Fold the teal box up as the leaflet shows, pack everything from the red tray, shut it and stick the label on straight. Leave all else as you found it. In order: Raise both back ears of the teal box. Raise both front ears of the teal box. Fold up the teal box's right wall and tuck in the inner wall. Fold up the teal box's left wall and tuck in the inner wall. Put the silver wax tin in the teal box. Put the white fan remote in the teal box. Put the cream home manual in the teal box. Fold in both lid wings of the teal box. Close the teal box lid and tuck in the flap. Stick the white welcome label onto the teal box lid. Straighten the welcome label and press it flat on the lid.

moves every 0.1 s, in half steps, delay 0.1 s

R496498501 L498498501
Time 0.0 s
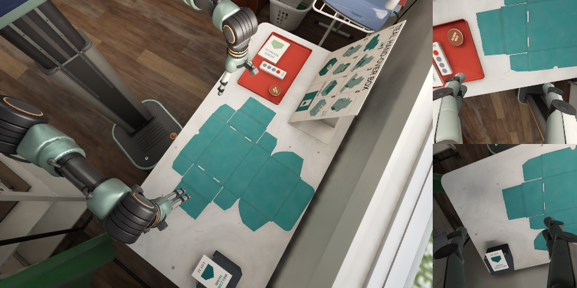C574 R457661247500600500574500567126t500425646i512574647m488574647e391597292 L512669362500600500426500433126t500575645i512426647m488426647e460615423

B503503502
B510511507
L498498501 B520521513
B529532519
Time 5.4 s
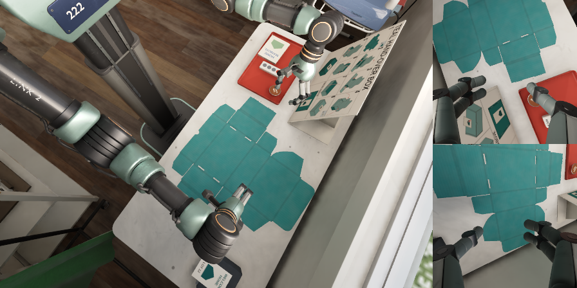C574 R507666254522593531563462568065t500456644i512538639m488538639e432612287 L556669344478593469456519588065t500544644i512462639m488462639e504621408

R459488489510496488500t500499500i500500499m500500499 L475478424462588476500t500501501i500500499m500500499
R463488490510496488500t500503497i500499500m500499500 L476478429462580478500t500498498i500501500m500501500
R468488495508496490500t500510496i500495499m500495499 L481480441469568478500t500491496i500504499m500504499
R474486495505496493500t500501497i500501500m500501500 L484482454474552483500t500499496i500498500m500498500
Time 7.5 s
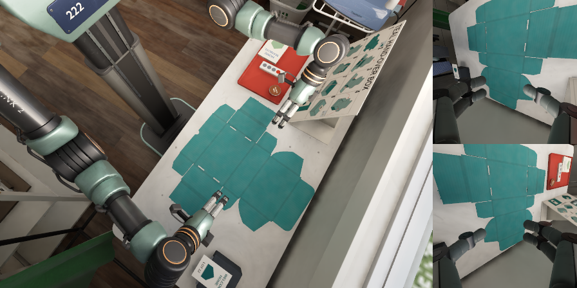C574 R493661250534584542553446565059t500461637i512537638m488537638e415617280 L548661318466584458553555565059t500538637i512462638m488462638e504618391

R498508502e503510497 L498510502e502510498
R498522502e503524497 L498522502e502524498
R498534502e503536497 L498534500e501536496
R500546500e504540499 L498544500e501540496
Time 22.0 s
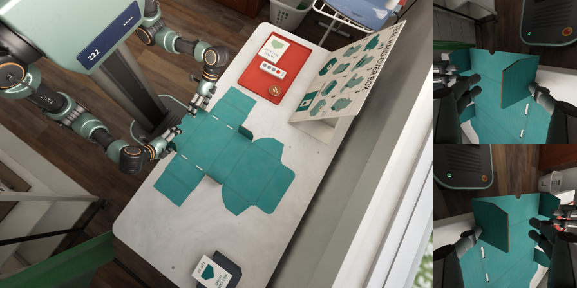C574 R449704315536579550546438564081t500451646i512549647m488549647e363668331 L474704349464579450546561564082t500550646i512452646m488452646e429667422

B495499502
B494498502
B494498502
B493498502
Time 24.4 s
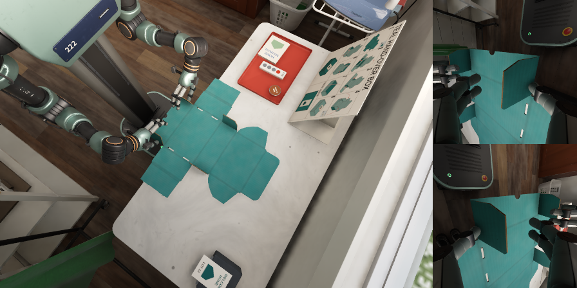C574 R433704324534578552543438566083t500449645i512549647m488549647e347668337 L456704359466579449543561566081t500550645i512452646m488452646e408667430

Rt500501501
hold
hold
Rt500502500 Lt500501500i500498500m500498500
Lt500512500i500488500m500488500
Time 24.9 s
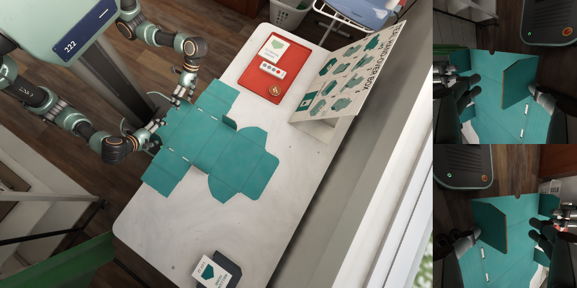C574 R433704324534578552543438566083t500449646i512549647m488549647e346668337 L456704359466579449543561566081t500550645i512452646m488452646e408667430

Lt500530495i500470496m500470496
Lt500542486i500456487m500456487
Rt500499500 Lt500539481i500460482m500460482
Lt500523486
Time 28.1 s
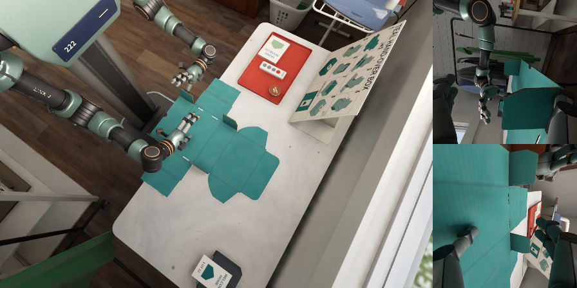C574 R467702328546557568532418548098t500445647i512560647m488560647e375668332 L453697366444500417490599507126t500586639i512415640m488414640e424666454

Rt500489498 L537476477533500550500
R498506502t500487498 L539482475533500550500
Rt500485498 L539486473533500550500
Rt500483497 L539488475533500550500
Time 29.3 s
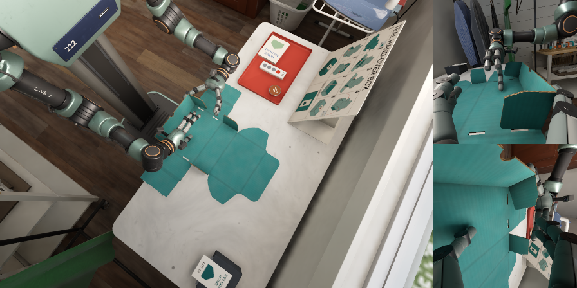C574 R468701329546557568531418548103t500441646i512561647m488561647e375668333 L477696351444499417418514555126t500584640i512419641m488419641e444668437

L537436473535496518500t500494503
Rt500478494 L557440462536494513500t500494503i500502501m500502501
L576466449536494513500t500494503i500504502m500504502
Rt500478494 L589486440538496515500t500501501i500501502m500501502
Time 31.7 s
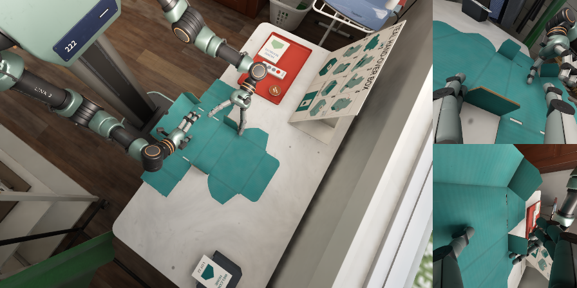C574 R468700329546557568531418548105t500439646i512561647m488561647e375668333 L503701332446537425418456538126t500576646i512426647m488426647e468657413

R495516495500502502500t500475491 L483488508498504500500
R497518492498502502500 L487486508496504501500t500503498i500497498m500499499
R497518494498502500500 L484476512494504503500
R497516494 L476464517490506503500t500504497i500496498m500501500
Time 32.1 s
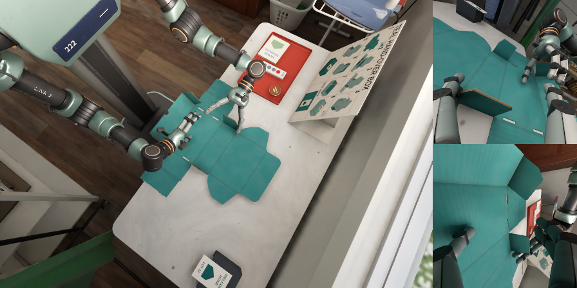C574 R468701328547557568533418547104t500440645i512561647m488561647e375668333 L500698334443536426419457541126t500577645i512424645m488419643e466658415

Rt500473491 L469462524488506502500t500504498i500496498m500502501
L463464527486506502500t500503498
L456474532483504496500t500504497i500496497m500505502
L450484535479502493500t500503498i500497498m500508503
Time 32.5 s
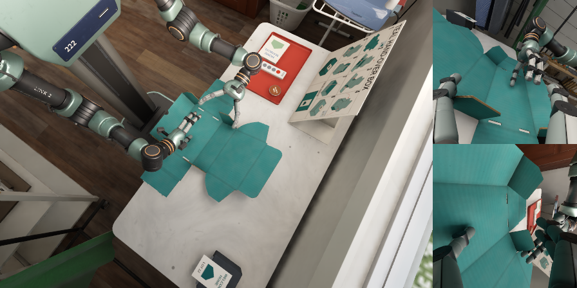C574 R469701328547557567533418547104t500440645i512561647m488561647e375668333 L494690338440529425421462548126t500581642i512420643m488412639e461661421

L447492538477502491500t500505497i500495497m500506502
L445500538475502493500t500505497i500495497m500506502
L447510538475500493500t500505496i500495496m500505501
L448518535475500493500t500504497i500495497m500504501
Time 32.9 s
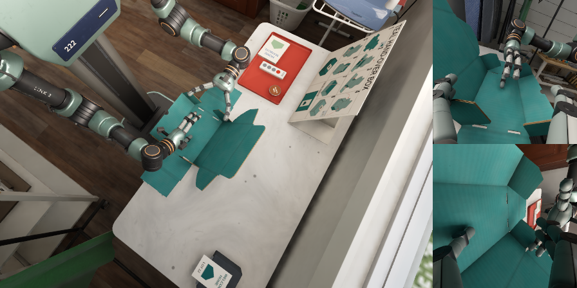C574 R469701329547557567533418547104t500439645i512561647m488561647e375668333 L484688346441520421419478555126t500587638i512415640m488411637e452666431

L450526533475500491500t500504497i500496497m500503501
L454532530477500491500i500497498m500502501
L467538523476500483500
Rt500474492 L482540513479500477500t500497502i500503502m500503502
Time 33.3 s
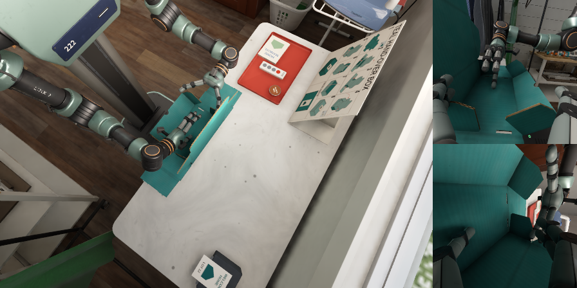C574 R469701329547557567533418547104t500439645i512561647m488561647e375668333 L474692353443510419418497557126t500591635i512411637m488411636e443668439

L494530503485500482500m500502503
L502518500t500496503i500505503
L506512499t500501500m500503503
L508512499t500499501i500501500m500502501
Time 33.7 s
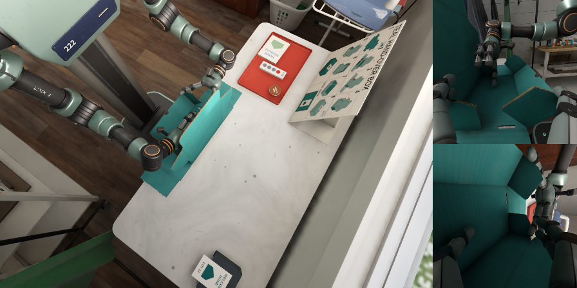C574 R469701329547557567533418547105t500439645i512561647m488561647e375668333 L473696354444508418419513557126t500589636i512414639m488411637e441668440

L508514497502500502500t500495503i500502501m500504502
Rt500475492 L510516497
L512514496505500503500
Rt500476492 L514512496
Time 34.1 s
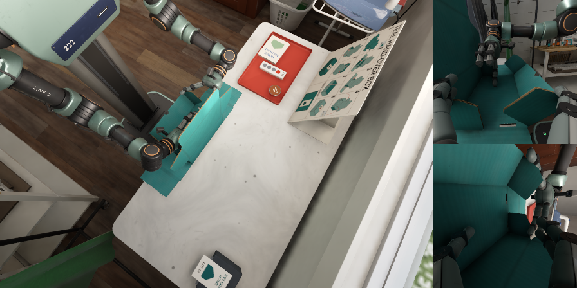C574 R468700329548557567532418547105t500438645i512561647m488561647e375668333 L474696354444508418419513557126t500590636i512416640m488414639e442668440

L514512496505500505500
L514510496t500493504i500501501m500502501
Rt500477493 L514510496505500507500
L512512496t500493504i500503502m500503501
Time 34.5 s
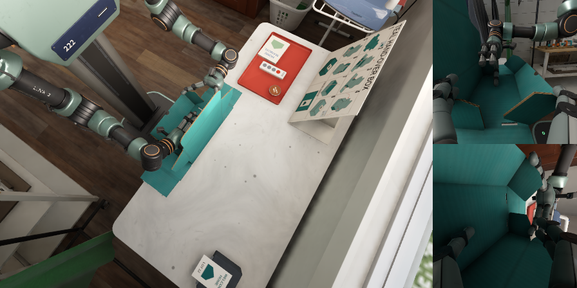C574 R468700329548557567532418547105t500438645i512561647m488561647e375668333 L475696354443509418419511557126t500587638i512417641m488416640e443668440

L512512496505500507500t500491505i500505503m500505503
Rt500477493 L512512496t500491505i500506503m500505503
L511512494507500507500t500490505i500506503m500505503
L509512493
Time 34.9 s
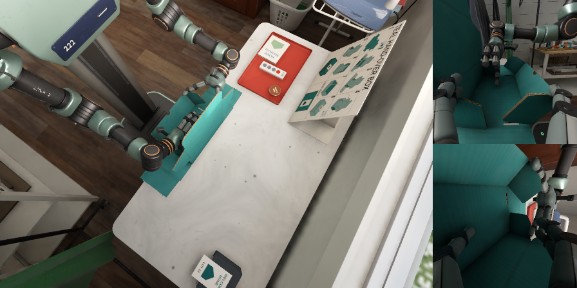C574 R468701329547557567532418547105t500439645i512561647m488561647e375668333 L477695354443508418419509557126t500582641i512422644m488421643e444667439

Rt500478493 L509514493505498507500
L509514493505498507500t500492504i500506503m500505503
L509514491t500491505i500507504m500506504
L509514491t500490505i500507504m500507504
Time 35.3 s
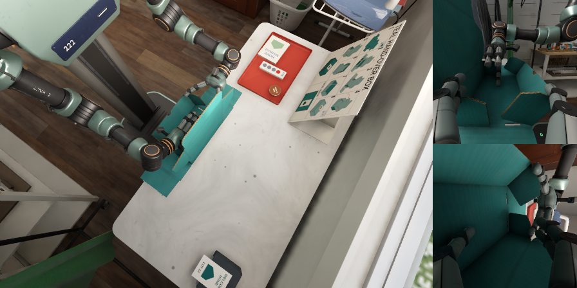C574 R468701329547557567532418547105t500439645i512561647m488561647e375668333 L478695353443508418418507557126t500576644i512427646m488426646e445667439

L507516491505500505500t500489504i500506502m500506502
L505516493505500505500i500505502m500505502
L505516493t500490503i500505501m500505501
L507516493t500491502i500505500m500505501
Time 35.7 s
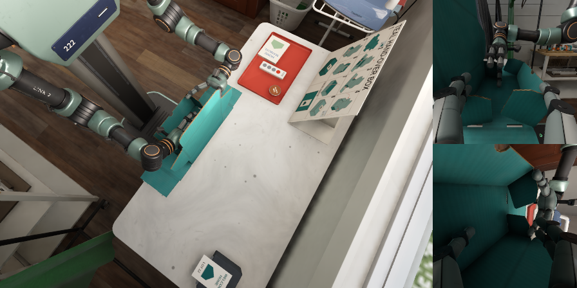C574 R468701329547557567532418547104t500439645i512561647m488561647e375668333 L478694352443508418418505557118t500569647i512435650m488434649e446667437

L507516493505500503500t500491502i500505500
Rt500478493 L505516493t500490501i500505500m500504500
L505516491t500490501i500505500m500505500
L505516491t500489501i500506500m500505500
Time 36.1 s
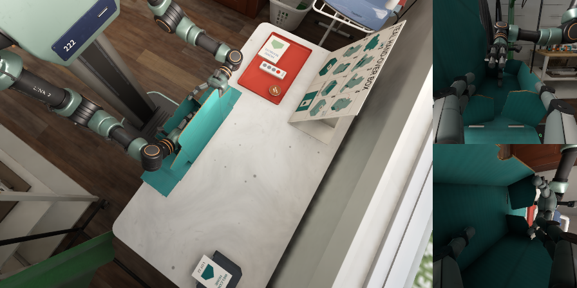C574 R468701329547557567532418547104t500439645i512561647m488561647e375668333 L479694351443508418419505558103t500561649i512441650m488440650e447667436

L505516493t500489500i500506500m500506500
L505516493502498502500t500490499i500506499m500506499
L503516492t500491499i500506499m500506499
L503516492502500502500t500492499i500506499m500506499
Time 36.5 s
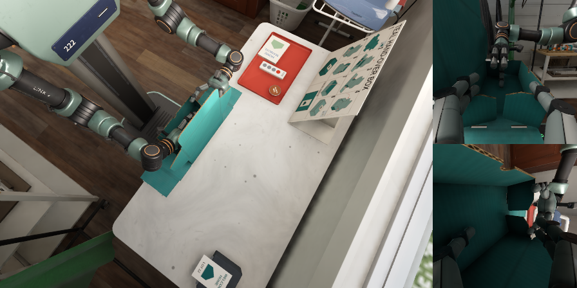C574 R468701329547557567532418547104t500440645i512561647m488561647e375668333 L480694350443508418418506557086t500551648i512449649m488447649e447667435

L503516494t500491499i500507499m500507499
L503516494502500502500t500490498i500507499m500508499
L503516494502498500500t500490497i500508498m500510498
L503516494502498500500t500489498i500509498m500511498
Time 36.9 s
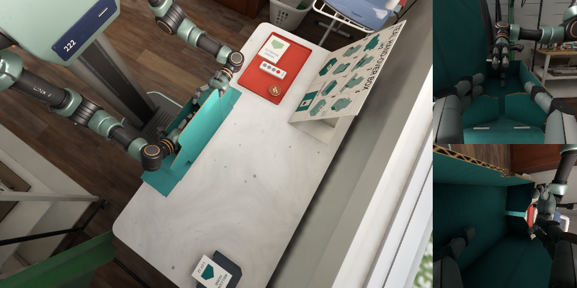C574 R468701329547557567532418547104t500440645i512561647m488561647e375668333 L480695349443508418419508558069t500542647i512457648m488454648e448667434

L503516494502500500500t500486498i500513498m500515498
Rt500477494 L503516494502500500500t500488498m500514498
L501516494500500500500t500496499i500504499m500509499
L499518496500500500500t500503500i500498500m500504500
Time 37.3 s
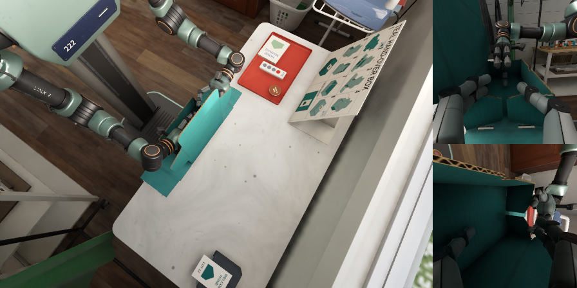C574 R468701328547557567533418547104t500440645i512561647m488561647e375668333 L481695348444508418419512557045t500529644i512470646m488463646e448667434

L500516498502500500500t500506501i500495501m500502501
Lt500507501i500495501m500500501
Lt500507501
Lt500507501i500497500m500499500
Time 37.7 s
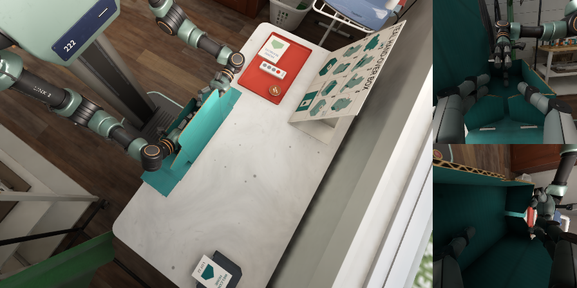C574 R468701328547557567533418547104t500440646i512561647m488561647e375668333 L482695348444508418419514557050t500531644i512465646m488463647e449667433

Lt500507501
Rt500477493 Li500498500
Lm500499500
R497510494 Lt500506501
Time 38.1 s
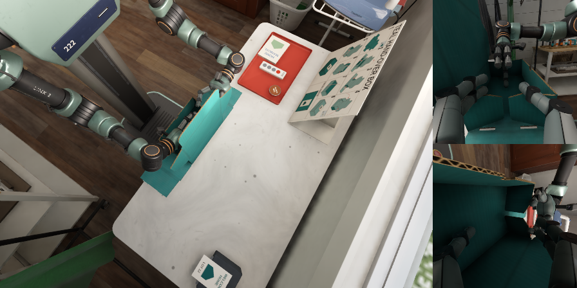C574 R468701328547557567533418547104t500440646i512561647m488561647e375668333 L482695348444508418419513557053t500533645i512463646m488462647e449667433

R495488493 Li500499500
R492458487
R485422480 Lt500506500
R476396469t500504501
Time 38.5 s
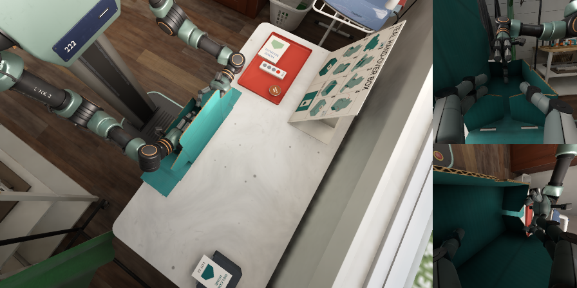C574 R468695327547558567533418547124t500420640i512561647m488561647e375668332 L482695347444508418419513557055t500535645i512462646m488462647e449667433

R450406440502502500500t500516505
R428434413504506497500t500518505 Li500499500
R419462406507512491500t500512503 L496518503
R422478414510520486500
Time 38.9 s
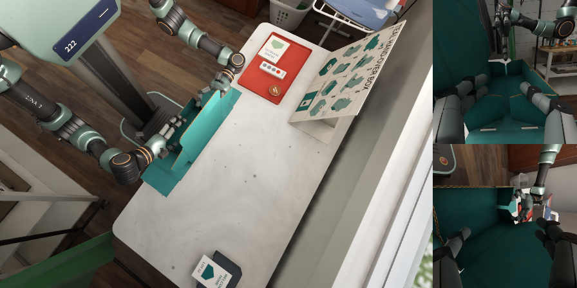C574 R456678313550556566533417545109t500434644i512561647m488561647e366668317 L482695347444508418419513557056t500535645i512462646m488462647e449667433

R421490426514526486500
R413506437514528484500
R402520447514530482500
R403530457514530484500
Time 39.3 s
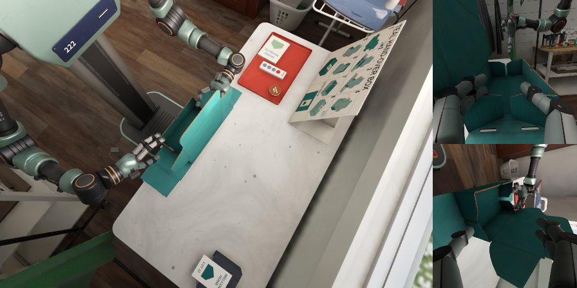C574 R439677298567544560531410532106t500438645i512561647m488561647e332655296 L482695347444508418419513557057t500535645i512462646m488462647e449667433

R409536466512528486500
R411542472512526486500
R418548477510526486500
R427556482510526486500
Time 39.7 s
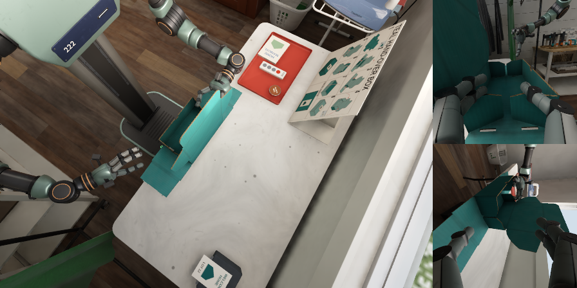C574 R420684290582532549526405518106t500438645i512561647m488561647e308630287 L482695347444508418419513557057t500535645i512462646m488462647e449667433

R444556489508522487500
R467546498507516491500
R488528504503508495500
hold
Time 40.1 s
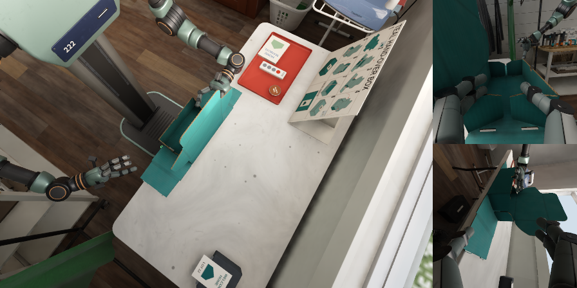C574 R410695288590522538521403509106t500438645i512561647m488561647e303632296 L482695347444508418419513557057t500535645i512462646m488462647e449667433

R502502502
hold
hold
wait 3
R504500499
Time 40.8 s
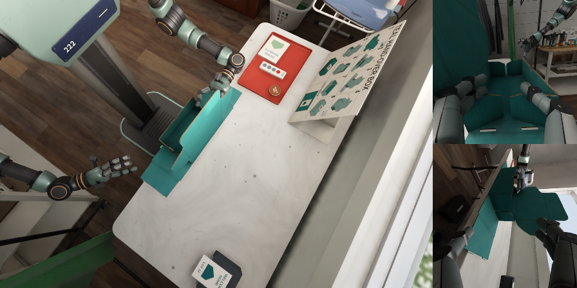C574 R410695288590522537520402509106t500438645i512561647m488561647e303634298 L482695347444508418419513557057t500535645i512462646m488462647e449667433

hold
hold
R500502500500502498500
R495524497501508494500
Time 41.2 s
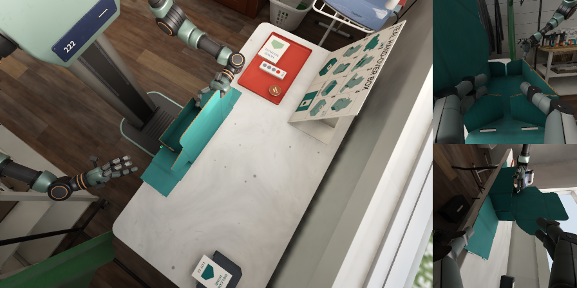C574 R410696288590522537520402509106t500438645i512561647m488561647e303634298 L482695347444508418419513557057t500535645i512462646m488462647e449667433

R493546493505514489500
R512542482506518485500
R530524472504520483500
R538494471504518487500
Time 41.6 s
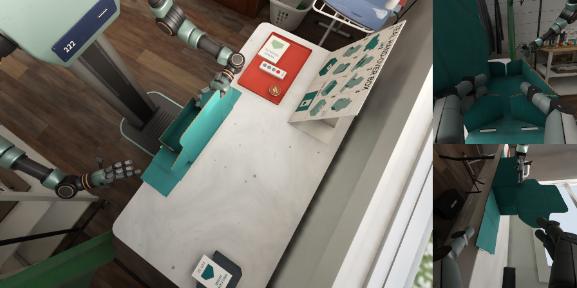C574 R411703285595512528512401504106t500438645i512561647m488561647e307643306 L481695347444508418419513557057t500535645i512462646m488462647e449667433

R536470481503512492500
R538452495501504496500
R543448508499496496500
R558454514501490496500
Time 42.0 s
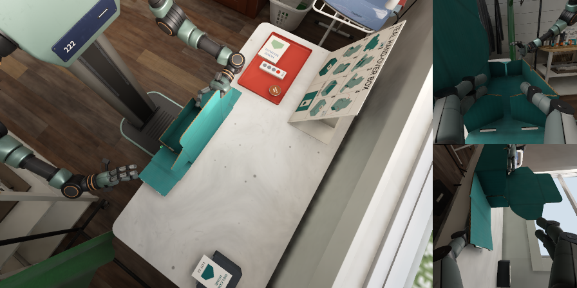C574 R419696282597506522506400501106t500438645i512561647m488561647e310647308 L482695347444508418419513557057t500535645i512462646m488462647e449667433

R571468515501486496500t500501501
R576478522503482494500
R573484531503476492500t500502501
R565482536505466489500
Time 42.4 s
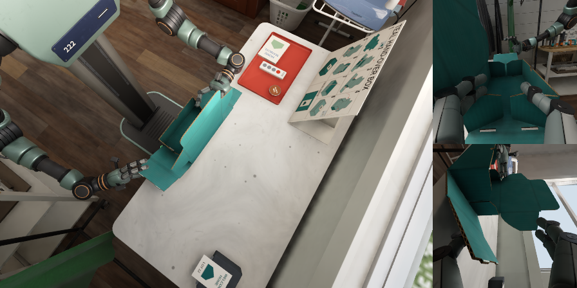C574 R432690286594502533502400500107t500436645i512561647m488561647e318653307 L482695347444508418419513557058t500536645i512462646m488461647e449667433

R559478536506454487500t500503501
R547478534510446485500
R539480531512442484500t500501500i500498500m500498500
R532488524511448488500t500507501i500495501m500495501
